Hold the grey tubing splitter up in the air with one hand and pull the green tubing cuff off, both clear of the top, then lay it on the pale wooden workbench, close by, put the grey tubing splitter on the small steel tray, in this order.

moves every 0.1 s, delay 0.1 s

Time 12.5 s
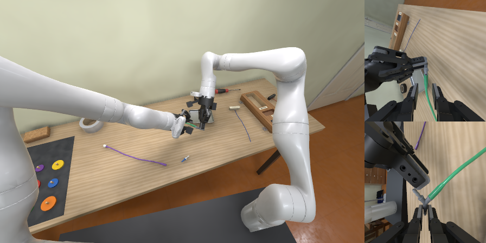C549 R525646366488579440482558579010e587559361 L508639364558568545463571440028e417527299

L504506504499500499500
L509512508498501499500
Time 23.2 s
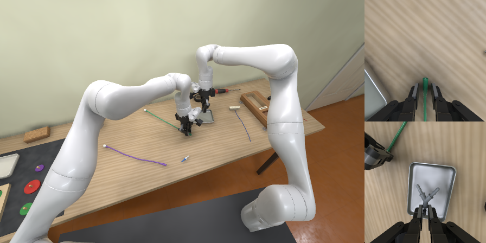C549 R533655405506599484485516597010e577556359 L508666373515598491447500415024e452560321

R500505500 L498490501
R500510500 L497480502
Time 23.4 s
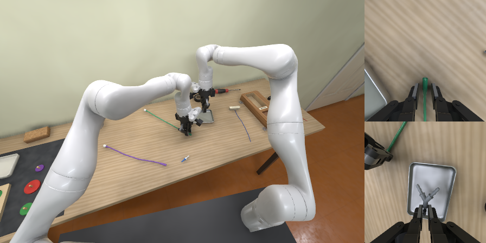C549 R533655406506599484485516597010e577556360 L508665373515598491447500415024e452560321

R500515499 L493468503e497487493
R500516500 L489461500
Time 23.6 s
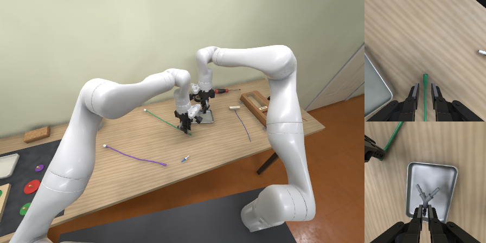C549 R533659405506599484485517597010e577557361 L507658374515598491447500415024e451557319

R501514500 L483456499
R500511500 L479458497
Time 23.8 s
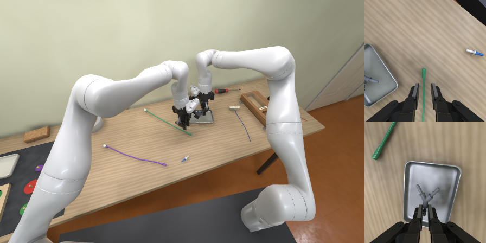C549 R533662405506599484485517597010e577559361 L503648373515598492447501415024e448552317

R500509500 L481466496
R500506500500500500516 L486475496
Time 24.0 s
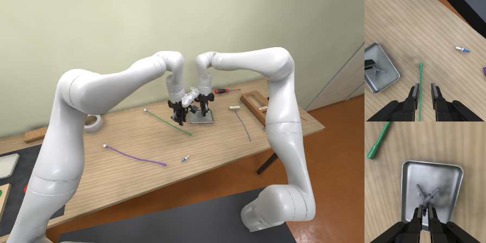C549 R533664405506599484485517597010e577559362 L499640373515598492447501415024e444547314

R500503500 L492487497
hold
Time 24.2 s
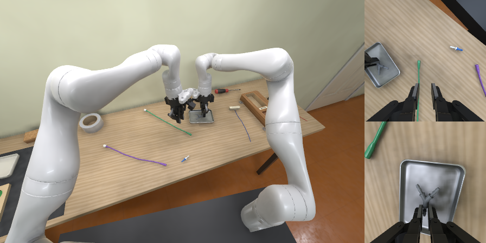C549 R533665405506599484485517597010e577560362 L497636372515598492447501415024e443545313

hold
hold
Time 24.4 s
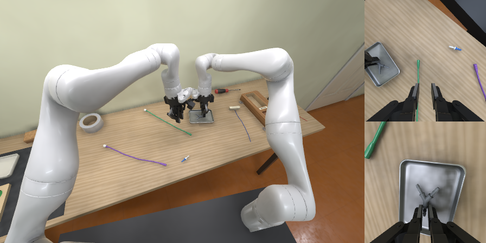C549 R533665405506599484485517597021e577560362 L497637372515598491447501415024e443545313

hold
hold
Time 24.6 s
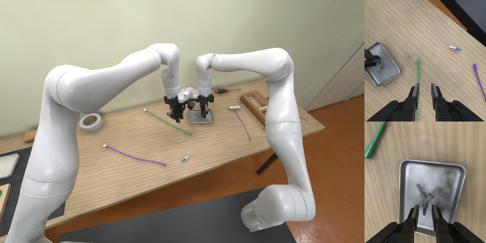C549 R533665405506599484485517597026e577560362 L497637372515598491447500415024e443545314

hold
hold
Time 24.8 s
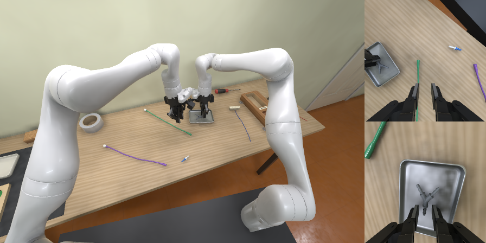C549 R533665405506599484485517597026e577560362 L497637372515598491447500415024e443546314

R500489500
R500478500
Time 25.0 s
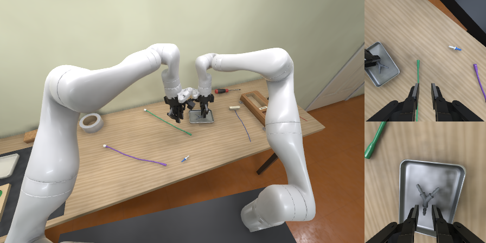C549 R533663405506598484485517597026e577559362 L497637372515598491447500415024e443546314

R499466501
R500462500
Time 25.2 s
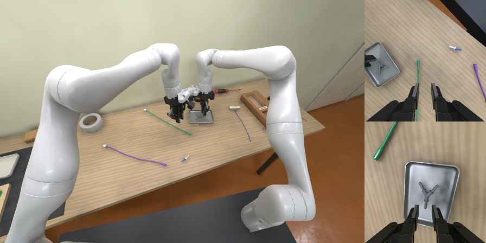C549 R533656405506599484485516597026e577556360 L497637372515598491447500415024e443546314

R500456500
R499458499
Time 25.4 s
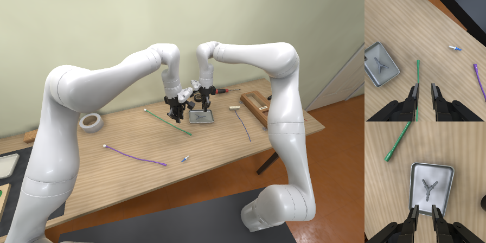C549 R533646405506599485485516598026e576552357 L497637372515598491447500415024e443546314

R500466500
R500475500
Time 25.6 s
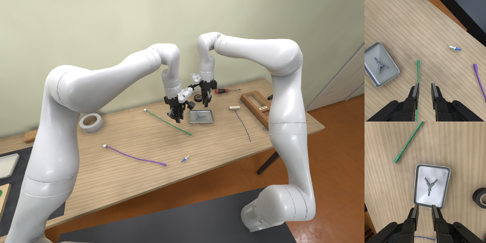C549 R533638406506599485485516598026e575550355 L497637372515598491447500415024e443546314

R500487500
hold
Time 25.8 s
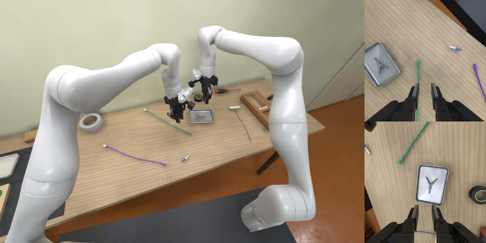C549 R533634405506599485485516597026e575549355 L497637372515598491447500415024e443546314

hold
hold
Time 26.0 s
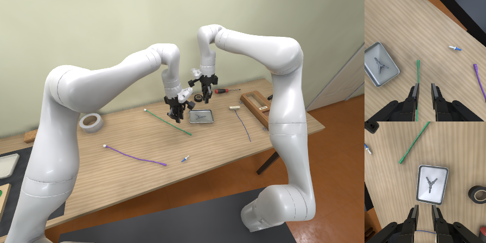C549 R533635405506599484485517597026e574549355 L497637372515598491447500415024e443546314

hold
hold
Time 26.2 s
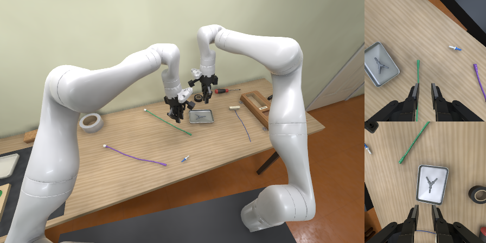C549 R533635405506599484485517597026e574549355 L497637372515598491447500415024e443546314

hold
hold
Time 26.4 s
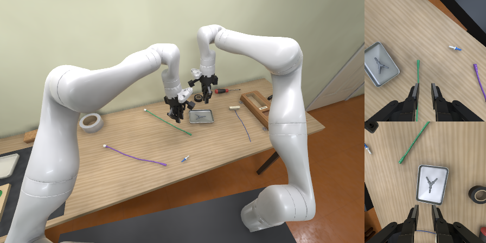C549 R533635405506599484485517597026e574549355 L497637372515598491447500415024e443546314

hold
hold
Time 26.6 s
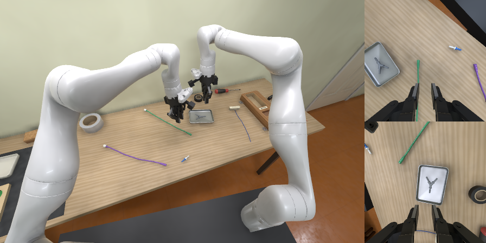C549 R533635405506599484485517597026e574549355 L497637372515598491447500415024e443546314

hold
hold
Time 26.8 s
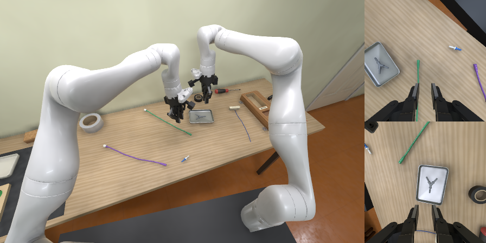C549 R533635405506599484485517597026e574549355 L497637372515598491447500415024e443546314

done
